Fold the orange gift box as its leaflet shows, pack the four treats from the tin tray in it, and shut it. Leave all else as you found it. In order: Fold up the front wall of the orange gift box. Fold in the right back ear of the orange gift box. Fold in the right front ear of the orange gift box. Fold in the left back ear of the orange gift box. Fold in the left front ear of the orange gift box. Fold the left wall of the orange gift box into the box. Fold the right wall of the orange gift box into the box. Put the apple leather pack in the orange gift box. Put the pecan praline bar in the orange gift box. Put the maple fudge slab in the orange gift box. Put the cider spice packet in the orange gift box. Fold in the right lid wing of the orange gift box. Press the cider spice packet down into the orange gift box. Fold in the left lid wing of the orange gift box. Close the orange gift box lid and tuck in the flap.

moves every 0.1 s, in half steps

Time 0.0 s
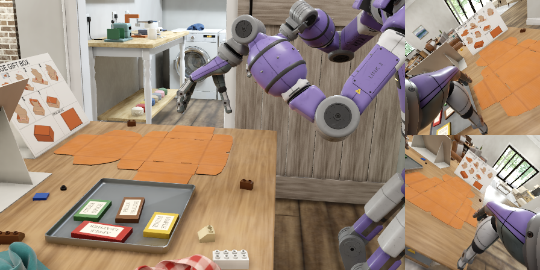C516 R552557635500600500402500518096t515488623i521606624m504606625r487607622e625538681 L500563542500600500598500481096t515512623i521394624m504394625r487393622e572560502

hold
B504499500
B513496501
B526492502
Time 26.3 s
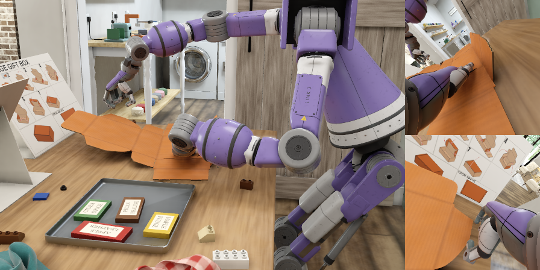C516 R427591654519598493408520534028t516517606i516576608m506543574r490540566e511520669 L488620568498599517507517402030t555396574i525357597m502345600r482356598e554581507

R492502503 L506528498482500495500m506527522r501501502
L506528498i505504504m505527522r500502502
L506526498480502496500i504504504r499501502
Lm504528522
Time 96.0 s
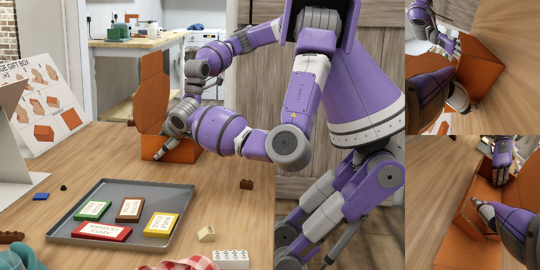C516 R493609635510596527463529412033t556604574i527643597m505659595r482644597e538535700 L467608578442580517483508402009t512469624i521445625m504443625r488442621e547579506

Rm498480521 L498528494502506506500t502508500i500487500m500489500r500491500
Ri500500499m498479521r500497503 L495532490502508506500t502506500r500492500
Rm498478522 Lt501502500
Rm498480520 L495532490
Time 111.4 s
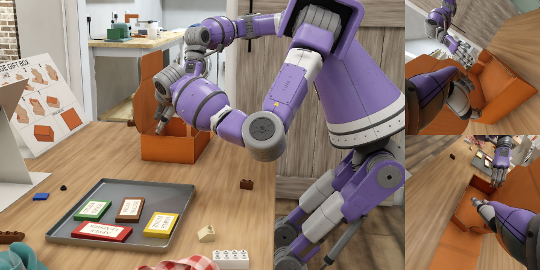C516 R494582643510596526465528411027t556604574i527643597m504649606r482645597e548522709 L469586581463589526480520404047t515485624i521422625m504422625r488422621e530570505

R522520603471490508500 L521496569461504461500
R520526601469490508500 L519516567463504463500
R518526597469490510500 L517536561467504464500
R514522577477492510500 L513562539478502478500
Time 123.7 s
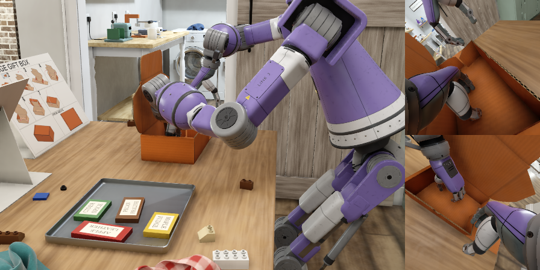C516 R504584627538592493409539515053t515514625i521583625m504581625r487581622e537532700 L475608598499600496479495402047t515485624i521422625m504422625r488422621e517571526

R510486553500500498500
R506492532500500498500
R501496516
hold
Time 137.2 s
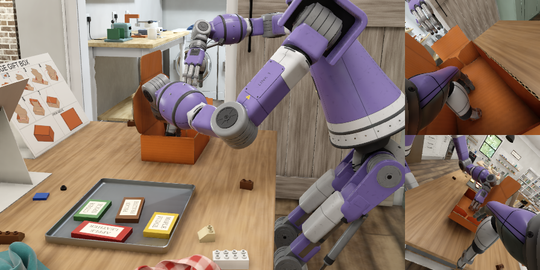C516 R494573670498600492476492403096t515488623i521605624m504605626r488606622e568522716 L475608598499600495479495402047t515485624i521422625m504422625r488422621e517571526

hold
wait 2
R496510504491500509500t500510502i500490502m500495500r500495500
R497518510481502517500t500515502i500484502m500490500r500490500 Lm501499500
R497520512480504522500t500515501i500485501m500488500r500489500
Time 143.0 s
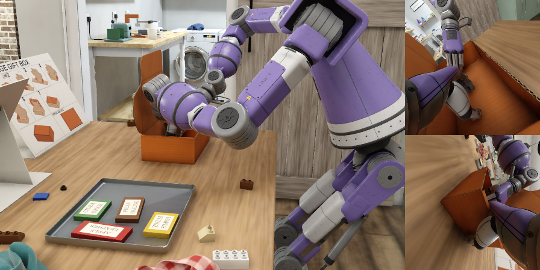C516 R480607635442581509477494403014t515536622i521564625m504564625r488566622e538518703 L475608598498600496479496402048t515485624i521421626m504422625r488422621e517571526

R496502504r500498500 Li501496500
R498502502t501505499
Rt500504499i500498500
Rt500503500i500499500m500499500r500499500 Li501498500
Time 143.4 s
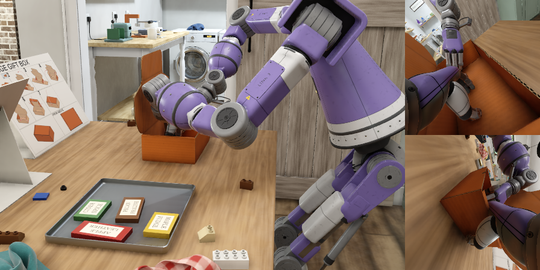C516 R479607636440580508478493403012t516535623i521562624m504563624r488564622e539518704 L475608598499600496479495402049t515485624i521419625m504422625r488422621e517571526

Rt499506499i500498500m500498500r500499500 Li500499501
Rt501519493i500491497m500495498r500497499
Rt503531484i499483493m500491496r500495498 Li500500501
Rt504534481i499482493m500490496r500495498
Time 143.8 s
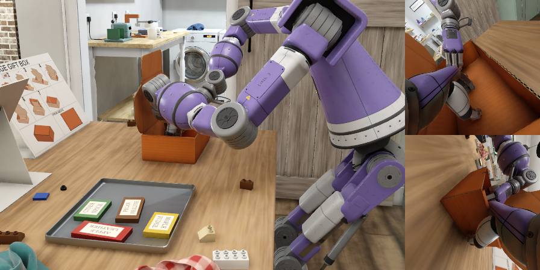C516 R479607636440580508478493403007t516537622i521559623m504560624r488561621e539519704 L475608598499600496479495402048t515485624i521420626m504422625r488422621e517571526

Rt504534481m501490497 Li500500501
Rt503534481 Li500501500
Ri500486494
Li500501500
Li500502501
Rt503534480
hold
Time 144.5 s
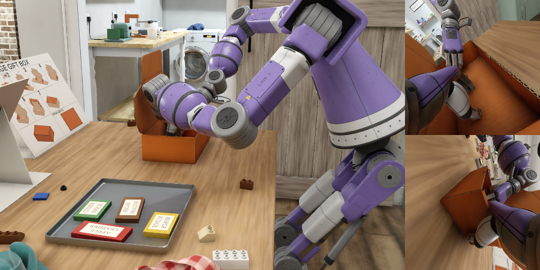C516 R479607636440580509477494403004t516538622i521556623m505558624r488560620e539518703 L476608599499600496479496402048t515485624i521421626m504422625r488422621e517571526

Li500502500
hold
Li501503500
hold
R498506498t502531483i499488495m500493497
R498512498t501524488i499493497m499496498r500499500
R498520498t500520492i499496499m499497499 Li500504500
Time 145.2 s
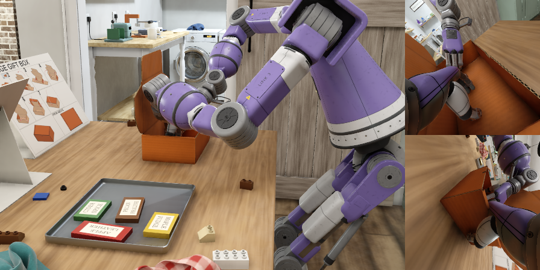C516 R479607636440580509477494403004t516538622i521557623m504558624r488560620e539518703 L476608599498600496479495402048t515485624i521421625m504422625r488422621e517571526

R498528498t501516494i499495498
R498534498t501514495i500496499m500498499
R498534500t502512496i500497499r500500501
Rt502511497i500498500 Li501505500
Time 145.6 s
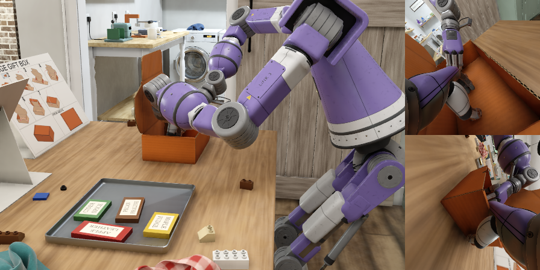C516 R480608636442581509477494403005t514537623i520557623m504558624r487560621e538519703 L476608599498600496479495402048t515485624i521421625m504422625r488422621e517571526

Rt502510497i500499500m500499500
Rt503510497r500499500
Rt503509497r500498499
hold
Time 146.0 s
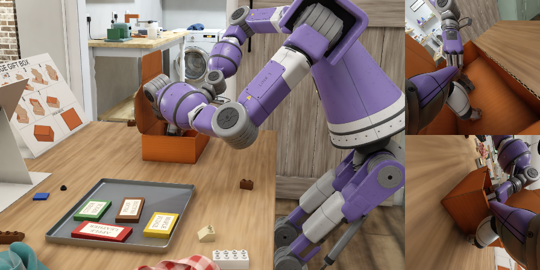C516 R480608636442581509477494403006t513537623i520557624m504558624r487560621e538518703 L476608599498600496479496402048t515485624i521421625m504422625r488422621e517571526

Rt503513496i500497499m501498499 Li501506500
Rt505525489i500490496m501494498r501497499e508536501
Rt507535481i499484492m501491496r501496499e498522496
Re491518493
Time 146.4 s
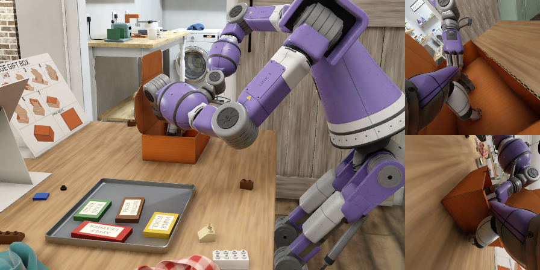C516 R480608636442581509476494403004t513538622i519556623m505557624r488559621e536516701 L476608599498600496479496402048t515485624i521421625m504422625r488422621e517571526

Rt507535480i500483492m500490495e487516489
R496526500t504521491i502490496m500495498r500498499e491518493 Li501507500
R496520500t501502500i500499500m500499500r500500499e504524504
R498514500495494510500t500499500i498501500m500501500r500501500e513528511
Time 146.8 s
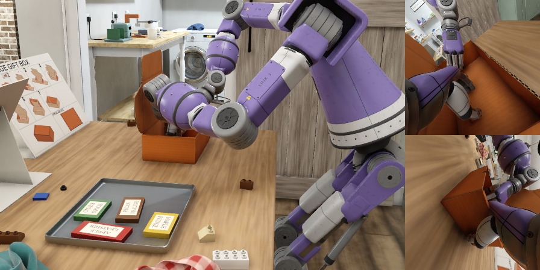C516 R480608636442581508477494403006t514536623i520556623m504558624r488559621e531511698 L476608599498600496479496402048t515485624i521422625m504422625r488422621e517571526

R496508500t500499500i499502500m500502500r500502500e517528515
R496502500t500499499i500502500m500503500r500503500
R498496500t500499499i500503500m500503500r500503500 Li500507500
R498488500493496509500t500491500i500510501m500509500r500509500
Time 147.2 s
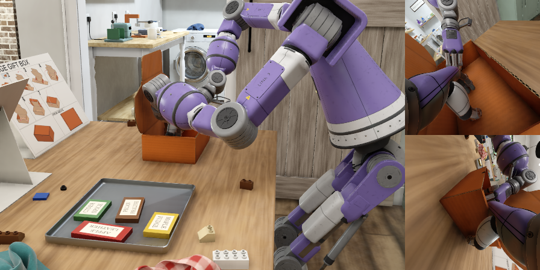C516 R479606636440579507478492403012t514534622i520560623m504561624r488563621e532511699 L476608599499600496479496402047t515485624i522422626m504422625r488422621e517571526

R500478500488496507500t500484502i500516502m500514501r500512501
R500460500484498501500t501481502i501519502m500517501r500516501 L501506492
R500434500477496494500i501512501 L501484492
R505414508475498486500i501506500 L500452494
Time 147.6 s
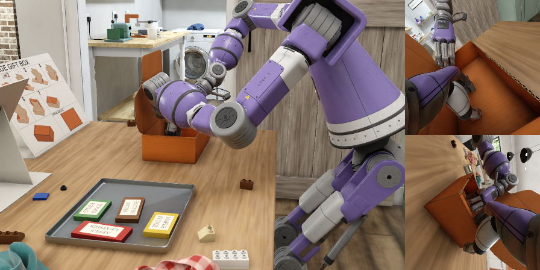C516 R479596636441580495480480404049t515515625i521579626m504579625r488579622e542512706 L476606598499600494479494402044t515485624i521428625m504422625r488422621e517571525

R514414527478506478500m500502500 L500420498i500498500
R519432535484510477500 L500422498498498500500i500495500
R514466529491508485500 L500450498i500495500
R510490519495508490500 L500474498
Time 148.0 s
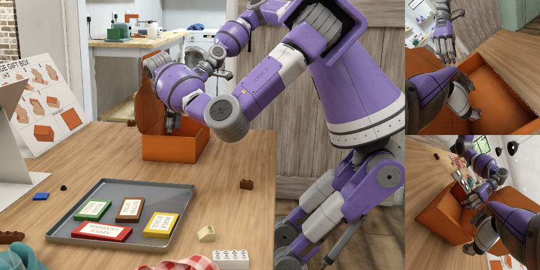C516 R483584642451587490471474408052t515513624i521580625m504580625r488580622e556507712 L476592598498600493480493402047t515485624i521423626m504422625r488422621e513566525

R508496519499508492500 L500480498
R508496519499508492500 L500480498500498500500
R509496517499506492500 L500480498
R510496519499506492500e515494507 L500480498
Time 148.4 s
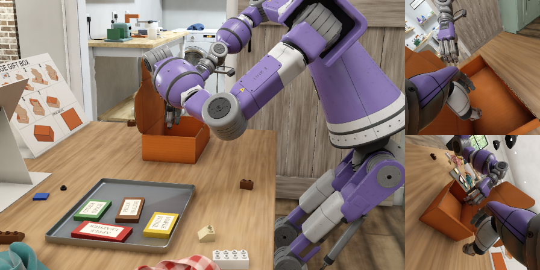C516 R485583646456589492465475410052t515513624i521580625m504580625r488580622e558504713 L476587597498600493481493402047t515485624i522423626m504422625r488422621e512565525

R508496521500508494500e519498507 L500480498
R508498521499508492500e523504508 L500480498
R515492535499514488500e545514515 L500478480502490500500
R527488562498524478500e576530520 L500474446502472500500
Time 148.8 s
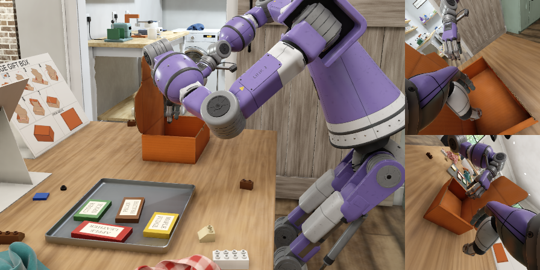C516 R488582653463593495455477414052t515513624i521580625m504580625r488580622e565505715 L476583594499600494486494401047t515485624i522423626m504422625r488422621e511564523

R536482581498532470500e596542521 L502476418504460500500
R537478587498534468500e593542511 L501482408504456502500
R537480591497536466500 L501494404504454500500
R537478591497534466500 L499494406504454500500
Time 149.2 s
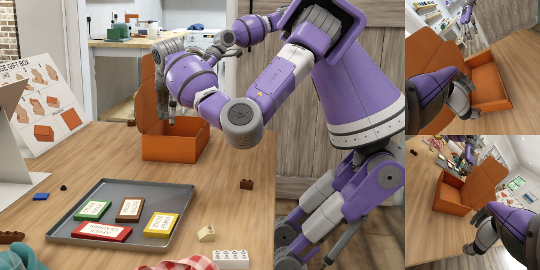C516 R497578672484599500431489429052t515513624i521580625m504580625r488580622e584514718 L476579574500600497519497402047t515485624i522423626m504422625r488422621e520564507

R535482584498530470500e548518498 L499494404504454500500
R527486564498524478500e530508500 L501494404502456500500
R515490541499516484500e514502501 L500496416502460500500
R508496521501508490500e504500502 L499498434502468500500
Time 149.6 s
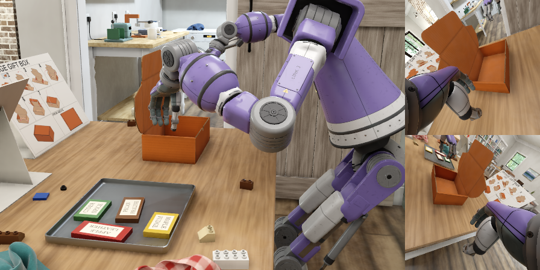C516 R503575684499600500419499441052t515513624i521580625m504580625r488580622e592516717 L475578555500600500549500413047t515485624i521423626m504422625r488422621e534561491

R503500510e500500502 L501498456502478500500
Re500498502 L500498478500490500500
L499500490500496500500
hold
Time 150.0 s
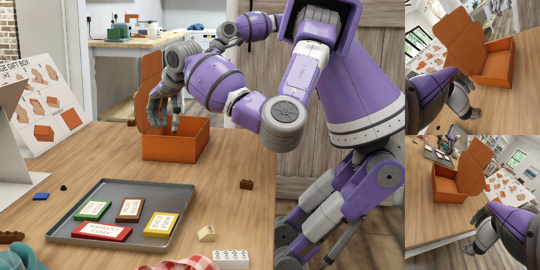C516 R503575685500600500419500441052t515513624i521580625m504580625r488580622e592516717 L475577551500600500555501417047t515485624i521423626m504422625r488422621e539559487

hold
hold
B500501500
B500505500
B499511499
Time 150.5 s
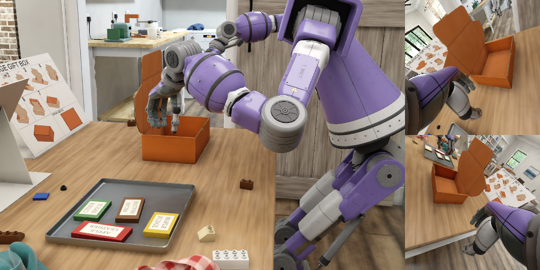C516 R503575684500600500419500441052t515513624i521580625m504580625r488580622e592516716 L475577550500600500555500416047t515485624i522423626m504422625r488422621e539559487

B499517498
R500498496 B499522498
B499526497
B499529497
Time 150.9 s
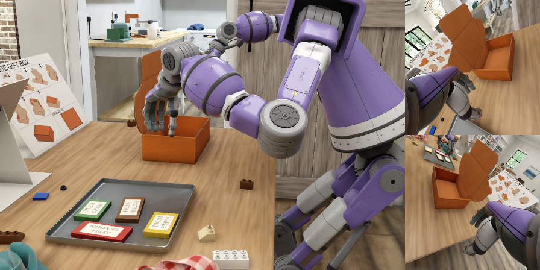C516 R502575675500600500419500441052t515513624i521580625m504580625r488580622e592516708 L474577541500600500554500416047t515485624i522423626m504422625r488422621e537559478

B498533497
B498535497
B498536496
B499536496
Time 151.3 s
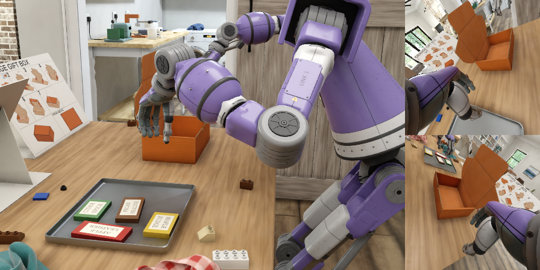C516 R501575660500600501418500442052t515513624i521580625m504580625r488580622e591516693 L471578527500600500553501415047t515485624i522423626m504422625r488422621e535559464

B499535497
B499534497
B498532497
B498529497
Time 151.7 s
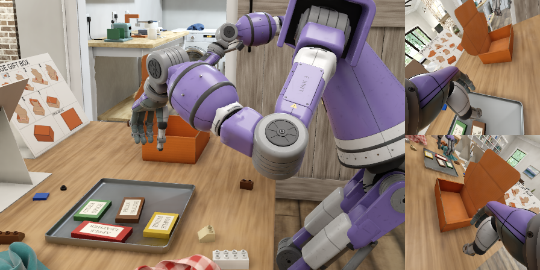C516 R500575647500600501418500443052t515513624i521580625m504580625r488580622e590516678 L469578513500600500553501415047t515485624i521423626m504422625r488422621e531559450

B499524497
B499519498
L500500502 B499514499
B500509499
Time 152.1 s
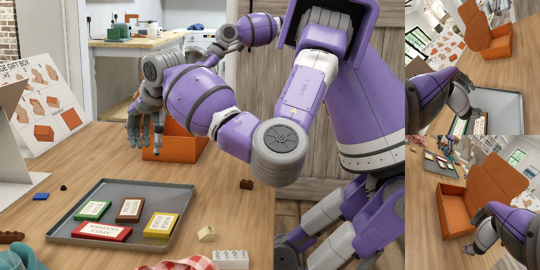C516 R500575640500600501417500444052t515513624i521580625m504580625r488580622e590516669 L468578506500600500552501415047t515485624i521423626m504422625r488422621e530559442

hold
hold
hold
hold
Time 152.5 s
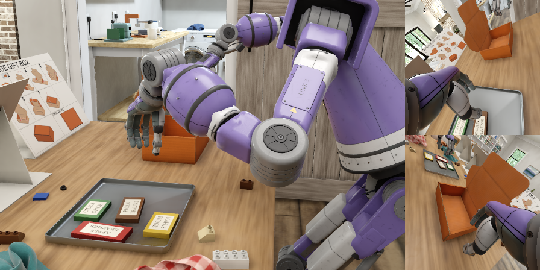C516 R500575640500600500417500444052t515513624i521580625m504580625r488580622e590516669 L468578507500600500552500415047t515485624i521423626m504422625r488422621e529559441

hold
hold
hold
Ri500501500
Rt516506501i501510500m500505501r500501500
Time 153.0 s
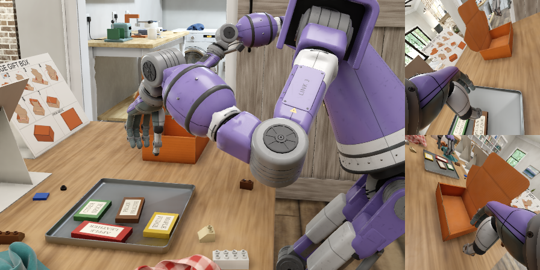C516 R500575640500600500417500444052t515514625i521581625m504580625r488580622e590516669 L468578506500600500552501415047t515485624i521423626m504422625r488422621e529559441

Rt542529493i502529495m500521502r499512500
Rt553552477i504548483m500543497r497534496
Rt536567460i504549475m500559482r496552484
Rt503564455i503529482m500544480r496545480
